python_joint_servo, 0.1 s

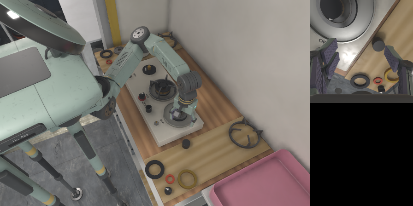R joints -29 106 72 125 66 95 58, 515 -220 948, 0 1 -100, 38 -93 -1, 82. Torso joints 620. Base. Camera 112 -599 1763, 34 51 -79, 83 -56 -1
arm.servo_j([-0.508, 1.857, 1.258, 2.181, 1.156, 1.656, 1.020])
arm.gripper.move(0.082)
torso.move(0.620)
base.move(0.000, 0.000, 0.000)

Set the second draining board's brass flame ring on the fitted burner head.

arm.servo_j([-0.348, 1.873, 1.315, 2.163, 1.177, 1.611, 0.957])
arm.gripper.move(0.097)
